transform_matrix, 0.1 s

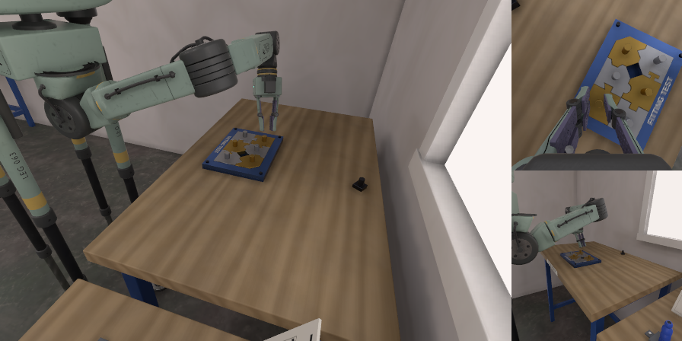R 548 387 83, 23 -29 -93, -78 -63 0, 24. Base. Camera 892 -337 461, -38 73 -57, 87 49 5
matrix: 0.584 -0.778 0.230 0.548 -0.722 -0.628 -0.292 0.387 0.371 0.005 -0.929 0.083; gripper: 0.024
base: 0.000 0.000 0.000

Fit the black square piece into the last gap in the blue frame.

matrix: 0.670 -0.696 0.259 0.582 -0.642 -0.718 -0.268 0.380 0.373 0.013 -0.928 0.095; gripper: 0.040
